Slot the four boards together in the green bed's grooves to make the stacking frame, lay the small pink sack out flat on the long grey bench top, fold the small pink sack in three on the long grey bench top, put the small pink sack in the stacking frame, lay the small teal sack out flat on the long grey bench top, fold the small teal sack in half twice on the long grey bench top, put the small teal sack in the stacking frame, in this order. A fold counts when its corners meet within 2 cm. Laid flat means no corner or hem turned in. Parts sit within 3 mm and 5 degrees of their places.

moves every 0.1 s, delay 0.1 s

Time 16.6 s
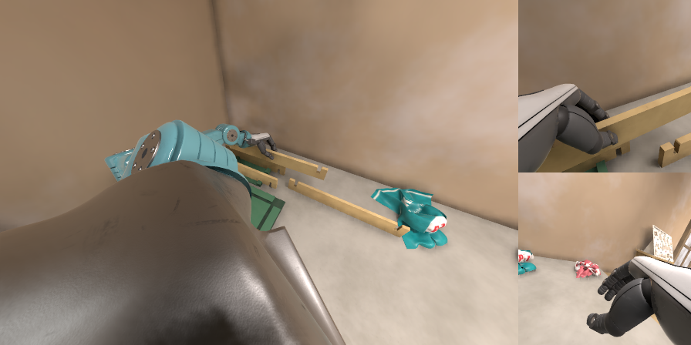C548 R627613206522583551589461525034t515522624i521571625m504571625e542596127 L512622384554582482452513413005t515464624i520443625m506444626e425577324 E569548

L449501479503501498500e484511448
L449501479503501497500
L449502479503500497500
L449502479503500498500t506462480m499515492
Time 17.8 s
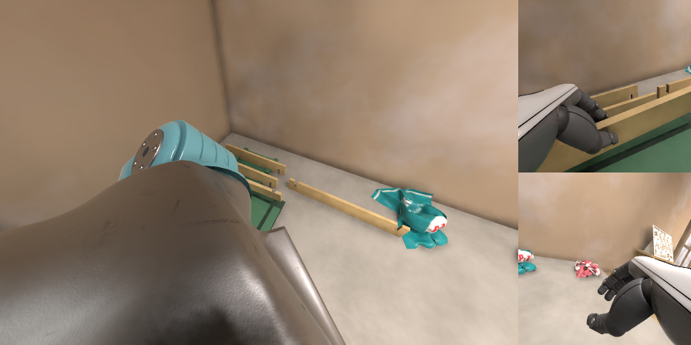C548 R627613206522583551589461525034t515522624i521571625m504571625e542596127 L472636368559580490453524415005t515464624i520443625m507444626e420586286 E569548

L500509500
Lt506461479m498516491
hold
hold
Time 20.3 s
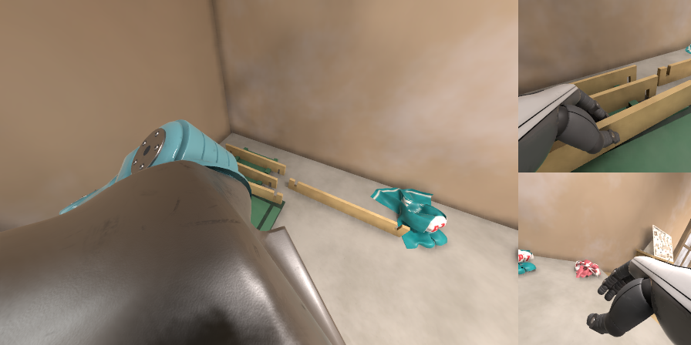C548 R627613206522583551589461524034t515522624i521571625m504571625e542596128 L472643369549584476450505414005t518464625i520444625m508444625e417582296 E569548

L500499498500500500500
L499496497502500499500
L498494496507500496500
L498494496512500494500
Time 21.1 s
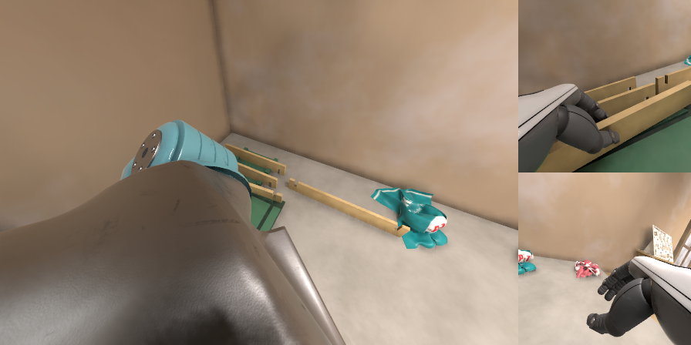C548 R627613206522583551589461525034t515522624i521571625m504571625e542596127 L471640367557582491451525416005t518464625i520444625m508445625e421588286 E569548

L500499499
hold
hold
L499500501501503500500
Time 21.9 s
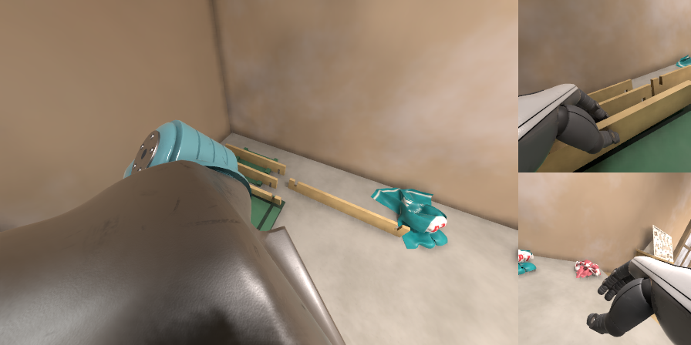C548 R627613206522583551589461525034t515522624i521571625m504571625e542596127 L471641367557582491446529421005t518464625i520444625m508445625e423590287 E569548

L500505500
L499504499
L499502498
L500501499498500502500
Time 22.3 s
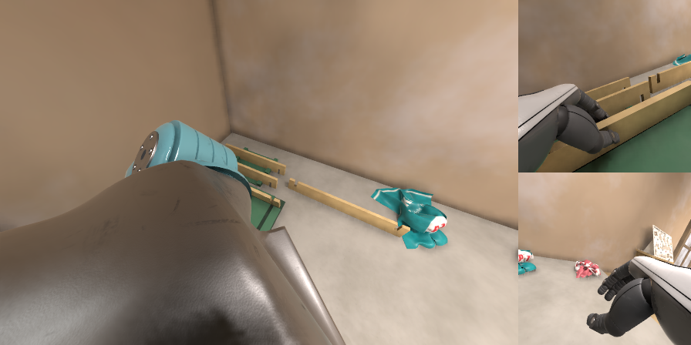C548 R627613206522583551589461525034t515522624i521571625m504571625e542596127 L471643367557582490444529422005t518464625i520444625m508445625e424591288 E569548

L500501501495500503500
L501502503492500504500
L502503504490500506500e490486517
L502504505490500506500e491486519
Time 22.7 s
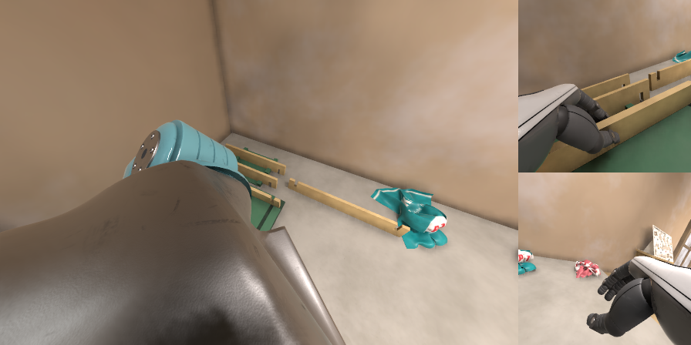C548 R627613206522583551589461525034t515522624i521571625m504571625e542596127 L471643368554583485443522421005t518464625i520444625m508445625e422589291 E569548

L502506504491500505500
L501507503493500504500
L501508502495500504500
hold
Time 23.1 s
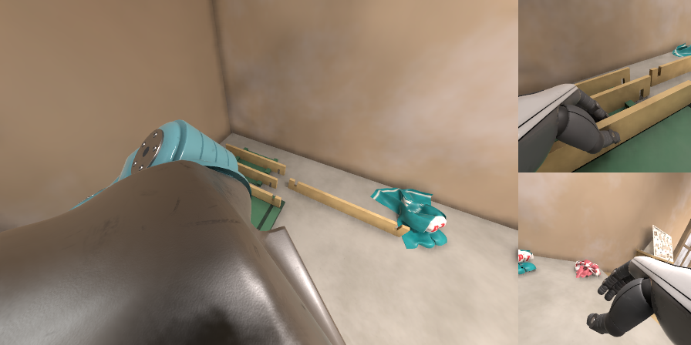C548 R627614206522583551589461524034t515522624i521571625m504571625e542596128 L472643369548584474442508419005t518464625i520444625m508445625e419584298 E569548

Lt502461479i499523488m497516491
hold
hold
L500506499t501461479i498522489m498514493
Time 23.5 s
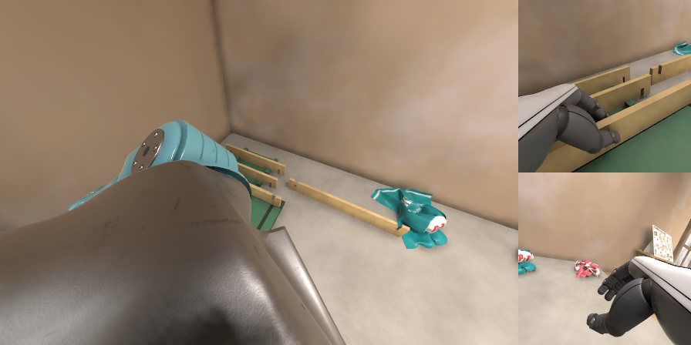C548 R627614206522583551589461524034t515522624i521571625m504571625e542596128 L472643370547584473442506419005t519464625i521444625m506445625e419583299 E569548

L500503499
L500499499501500500500m500512495
L500495498503500498500i497521490m503506498
L499493497507500496500
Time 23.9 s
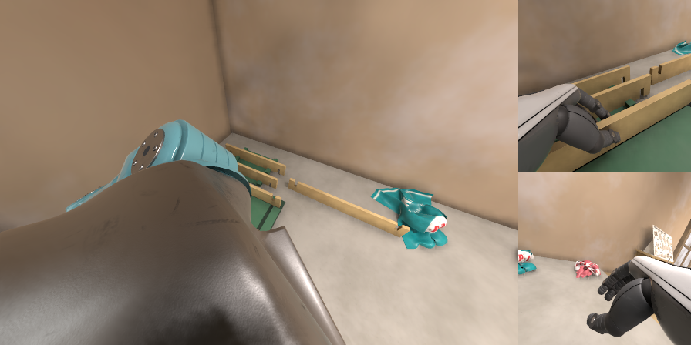C548 R627613206522583551589461525034t515522624i521571625m504571625e542596127 L472643369547584473442507419005t519464625i523443625m502445625e418583298 E569548

L498494496511500494500t500461479m501511495
L498496496512500493500t501463480i498525487m501514493
L498498496510500494500i499527487
L498499498507500496500
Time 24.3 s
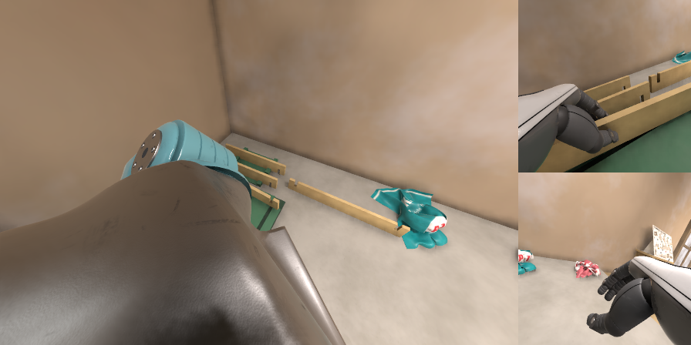C548 R627613206522583551589461525034t515522624i521571625m504571625e542596127 L472641368554583486443524421005t517462624i521442626m503443627e420587291 E569548

L499499499504500498500i497524488
hold
hold
hold
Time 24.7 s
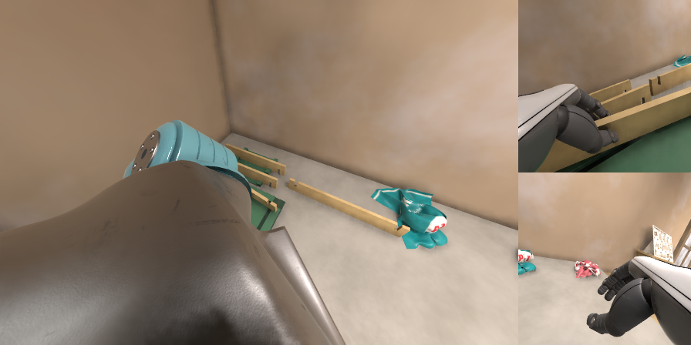C548 R627613206522583551589461525034t515522624i521571625m504571625e542596127 L471640367556582490444529422005t517463624i523442626m503442627e422589288 E569548

L500500499500497499500t501464480i496522489
L500500498501495498500
L499500498501493498500
L499500498501492498500t501464481i497524488m502515492
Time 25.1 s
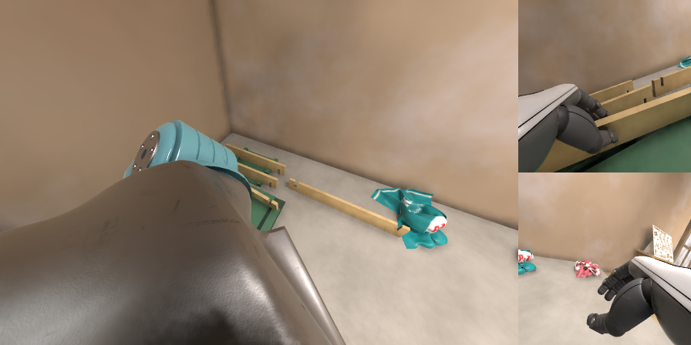C548 R627613206522583551589461525034t515522624i521571625m504571625e542596127 L471640367558581494448531420005t516462624i522442626m503442627e423590286 E569548

L499500499501493499500
L499500499500495499500
Li498525487m500517491
hold
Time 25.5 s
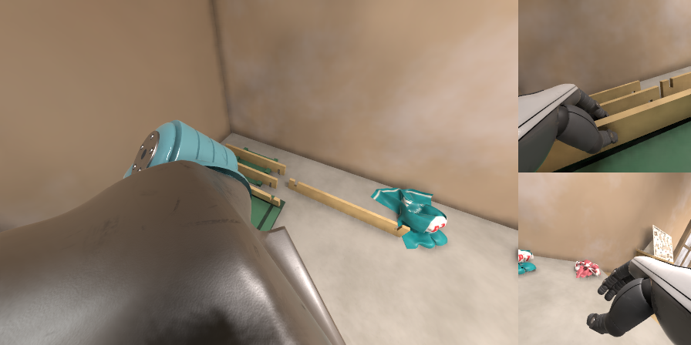C548 R627613206522583551589461525034t515522624i521571625m504571625e542596127 L471641367560580499456532416005t516462624i521442625m505442627e424591281 E569548

hold
L501501500i497524488m505511495
L501502500
L501504500
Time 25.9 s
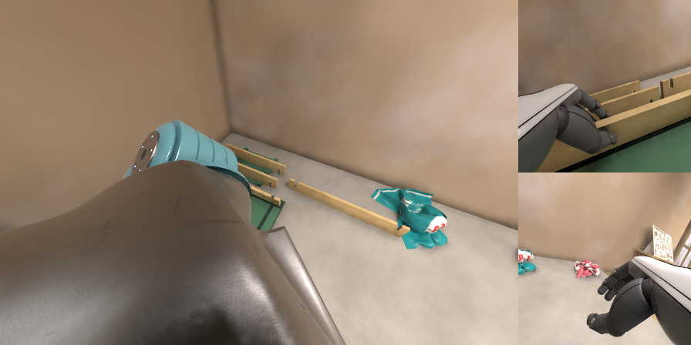C548 R627613206522583551589461525034t515522624i521571625m504571625e542596127 L471641367560580499457532416005t515463624i523443625m501442627e424591281 E569548

L500505499i496522490m502516492
L500505499t505464481i496520490m501520490
L499503498
L499503498t507464481i497521489m503519490
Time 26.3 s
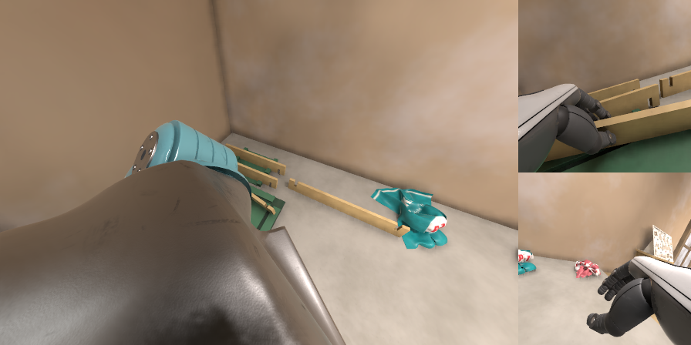C548 R627613206522583551589461525034t515522624i521571625m504571625e542596127 L472642367560580499456532416005t512463624i522444625m500440628e425592281 E569548

L498504498499499501500i498523488m506517491
L499504500496499502500
L501504502492499504500m503519490
L502505504490500506500m501521489
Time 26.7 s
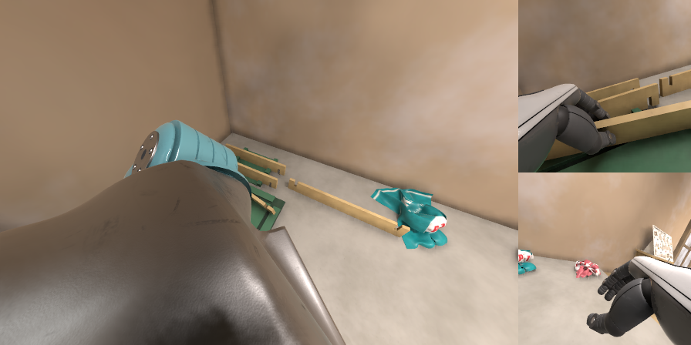C548 R627613206522583551589461525034t515522624i521571625m504571625e542596127 L471642367560580498456530415005t512462624i521444625m504440627e425592281 E569548

L502506504490500506500
L500508503491500506500t509464481m503519490e489487517
L499509503492499506500m505517492e491488515
L499509502493499505500e494492511
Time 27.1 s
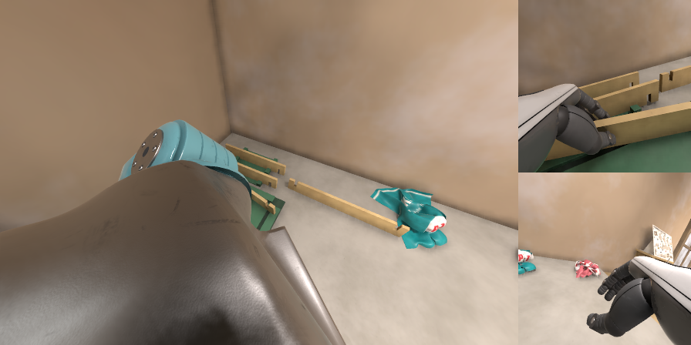C548 R627614206522583551589461524034t515522624i521571625m504571625e542596128 L472642368553583486454515412005t512463624i521444625m502440627e419586289 E569548

L499509501495499503500m502520490e497495508
Lt507463480m503519491
hold
L497509498
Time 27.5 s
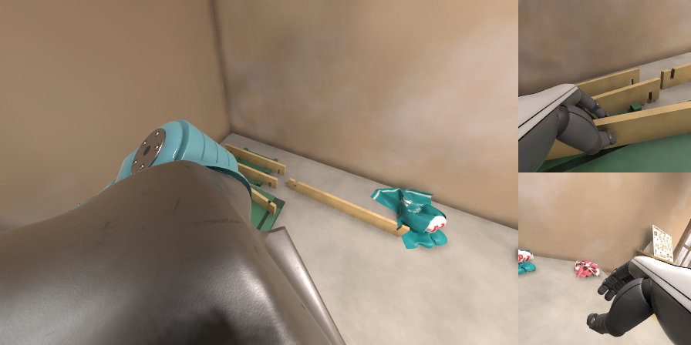C548 R627614206522583551589461524034t515522624i521571625m504571625e542596128 L473643369551584482454509412005t513462624i521443625m500440627e417583293 E569548

hold
Lt505471487i498519492m504515493
Lt502490497i499507498m502505498
Lt500501500i501500500m499500500
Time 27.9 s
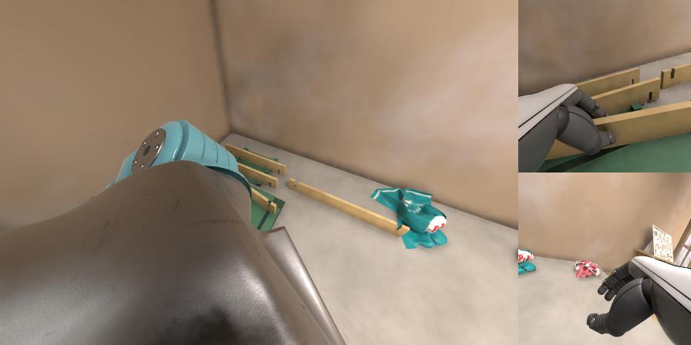C548 R627614206522583551589461524034t515522624i521571625m504571625e542596128 L473643369551584482454510412006t513462624i518442625m502440628e417583293 E569548

Lt499502500i504500500m499499500
Lt499502500i501499499m499499499
Lt500502499i501498499m500499499
Lt500505500i500495500m500495499
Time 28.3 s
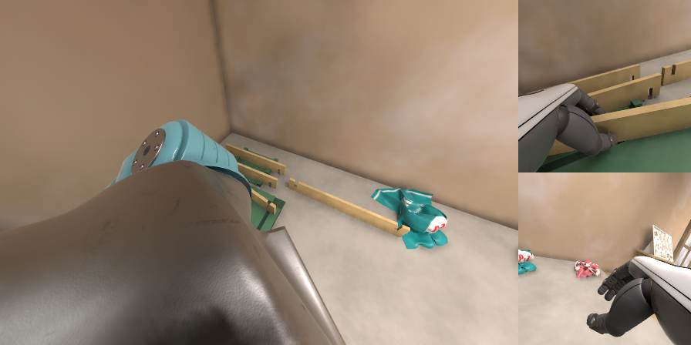C548 R627613206522583551589461525034t515522624i521571625m504571625e542596127 L472645368551584482454509411011t513465624i521440625m501437628e418584292 E569548

Lt501512500i501489500m501490498
Lt502510501m503492498
Li500495500m503496499
Lm502501499
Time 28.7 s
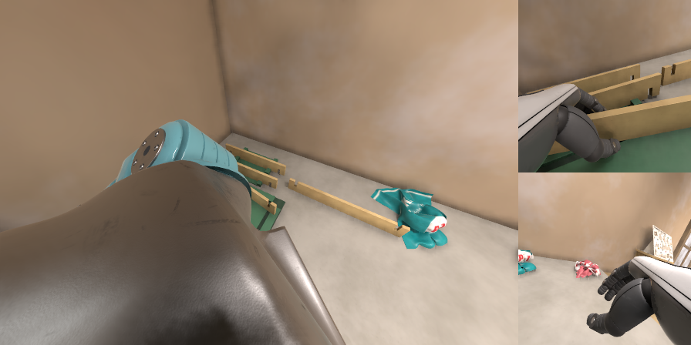C548 R627613206522583551589461525034t515522624i521571625m504571625e542596127 L472645368551584482455508411030t514475624i522430625m502428625e418584292 E569548

Lm501502500
hold
L501499501
L501498501
L501498501
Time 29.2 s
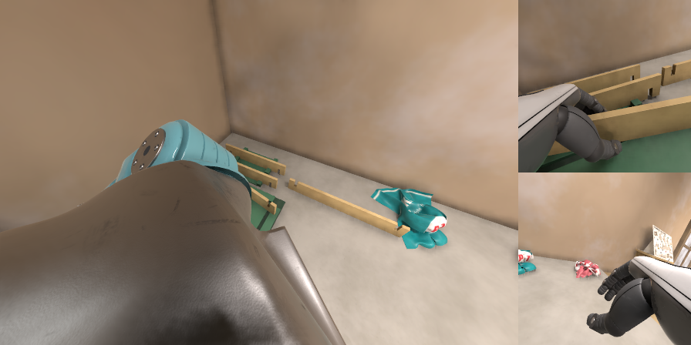C548 R627613206522583551589461525034t515522624i521571625m504571625e542596127 L473645368551584482455508411030t515476624i521431625m504430625e418584292 E569548

L501497501
L501497501
L501498501499501500500
L501499502498505500500
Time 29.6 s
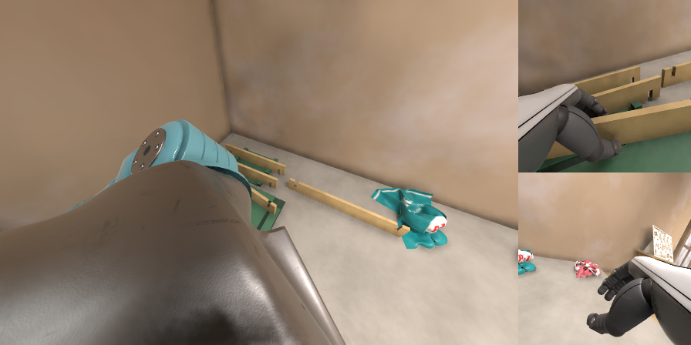C548 R627613206522583551589461525034t515522624i521571625m504571625e542596127 L473643369551584482454508411030t515476624i521431625m504430625e418583292 E569548

L501499503496510501500
L501499504495513501500
L501500504495513501500
L501500503496510501500
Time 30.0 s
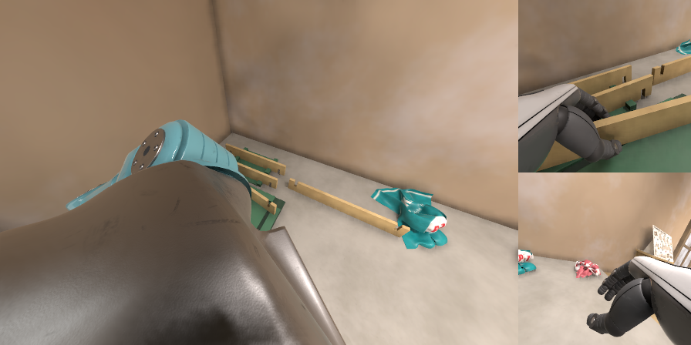C548 R627613206522583551589461525034t515522624i521571625m504571625e542596127 L473643370546583470442503419030t515476624i521431625m504430625e418582299 E569548

L500500502498506500500
L500499501499503500500
hold
hold
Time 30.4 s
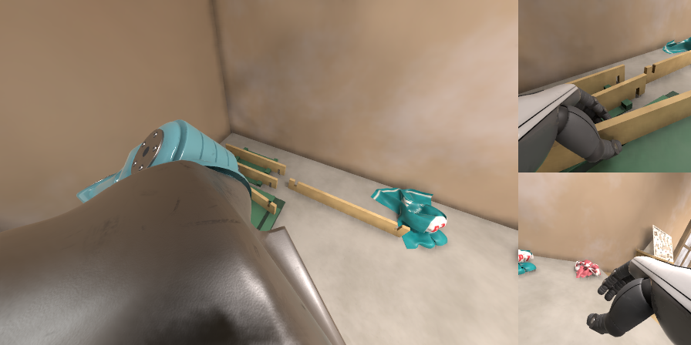C548 R627613206522583551589461525034t515522624i521571625m504571625e542596127 L473643370543583464435500424030t515476624i521431625m504430625e419582306 E569548

hold
Lt500495500i500505500m500505500
hold
Lt500495500m500505500
Lt500495500i500505500m500505500
